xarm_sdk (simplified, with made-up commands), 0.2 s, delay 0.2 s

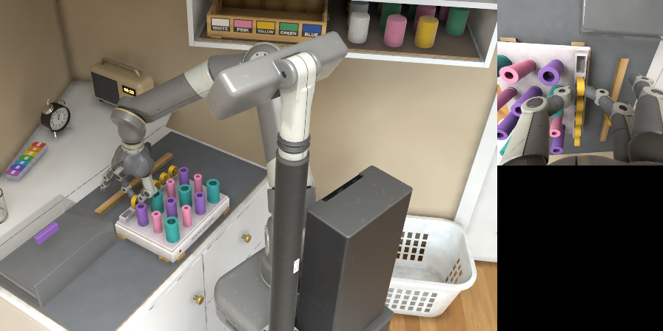R 593 94 913, 7 3 -100, 96 26 7, 9, tips 0 -16 175, 30 95 176, 0 16 177, -30 95 176. Base. Camera -505 680 1986, 57 -53 -62, -68 -74 1
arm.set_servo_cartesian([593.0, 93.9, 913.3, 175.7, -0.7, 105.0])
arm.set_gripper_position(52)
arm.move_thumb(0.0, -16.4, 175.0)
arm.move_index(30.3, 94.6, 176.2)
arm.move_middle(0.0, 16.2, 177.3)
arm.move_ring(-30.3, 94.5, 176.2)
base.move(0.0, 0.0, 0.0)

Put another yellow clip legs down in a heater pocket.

arm.set_servo_cartesian([593.5, 94.1, 910.4, 175.6, -0.7, 105.0])
arm.set_gripper_position(87)
arm.move_thumb(0.0, -19.2, 175.1)
arm.move_index(30.3, 94.2, 176.3)
arm.move_middle(0.0, 18.8, 177.5)
arm.move_ring(-30.3, 94.1, 176.3)
base.move(0.2, 0.0, 0.0)
